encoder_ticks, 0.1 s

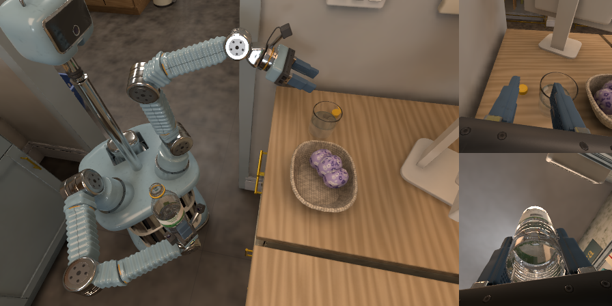R joints 15 79 71 99 95 90 -159, 480 40 932, 0 0 100, -98 -22 0, 58. L joints 90 -32 33 82 27 42 153, 405 537 1067, 70 62 -36, 63 -77 -10, 44. Torso joints 237. Camera 744 52 1542, -47 29 -83, 56 83 -3
2214,2950,2860,3178,3132,3070,234,58,3073,1684,2420,2983,2360,2521,3789,44,237

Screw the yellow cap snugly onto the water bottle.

2214,2949,2860,3178,3133,3070,234,53,3056,1721,2412,3076,2377,2395,3746,44,237
